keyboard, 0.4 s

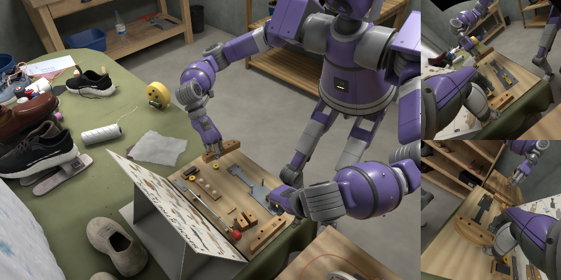R -48 768 769, -1 100 1, 53 1 -85, 28, tips 15 25 124, 24 68 126, 7 68 125, -10 42 58. L 146 723 467, 0 100 0, 53 0 -85, 48, tips 15 -15 124, 24 -78 126, 6 -78 125, -10 -40 66. Base. Camera 1595, -5 68 73, 100 8 0

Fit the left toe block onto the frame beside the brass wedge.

R> d70 r3 s49 e33 x15 ring 0 1 -2
